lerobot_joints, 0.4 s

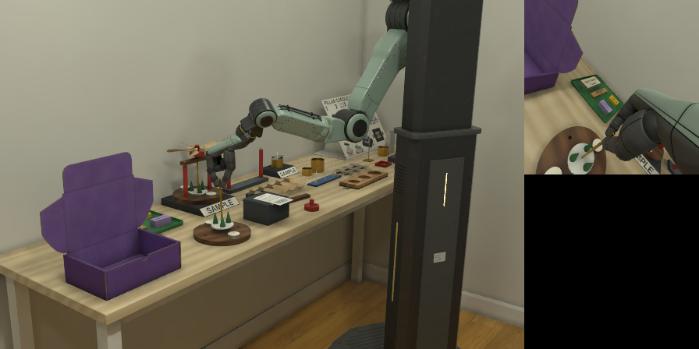R joints -99 28 81 -31 -83 50, 69 662 176, 3 3 -100, 69 72 5, 0, tips 20 47 148, 22 67 150, 8 54 76, -14 52 67. Torso joints 754. Base. Camera -1748 1265 735, 89 -36 -27, -38 -93 0
{"j1.pos": -99.2, "j2.pos": 28.0, "j3.pos": 80.6, "j4.pos": -31.0, "j5.pos": -83.2, "j6.pos": 49.8, "grip.pos": 0, "thumb_x.pos": 20.0, "thumb_y.pos": 46.9, "thumb_z.pos": 148.0, "index_x.pos": 22.0, "index_y.pos": 66.7, "index_z.pos": 149.8, "middle_x.pos": 8.1, "middle_y.pos": 54.3, "middle_z.pos": 75.8, "ring_x.pos": -14.3, "ring_y.pos": 51.7, "ring_z.pos": 66.9, "t1.pos": 754.0, "forward.pos": 0.0, "left.pos": 0.0, "turn_left.pos": 0.0}

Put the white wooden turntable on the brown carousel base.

{"j1.pos": -99.3, "j2.pos": 28.0, "j3.pos": 79.5, "j4.pos": -31.1, "j5.pos": -82.4, "j6.pos": 50.5, "grip.pos": 0, "thumb_x.pos": 21.1, "thumb_y.pos": 55.4, "thumb_z.pos": 145.2, "index_x.pos": 23.7, "index_y.pos": 58.6, "index_z.pos": 147.2, "middle_x.pos": 8.1, "middle_y.pos": 53.9, "middle_z.pos": 75.8, "ring_x.pos": -14.3, "ring_y.pos": 51.7, "ring_z.pos": 66.8, "t1.pos": 754.1, "forward.pos": -0.1, "left.pos": 0.0, "turn_left.pos": 0.0}
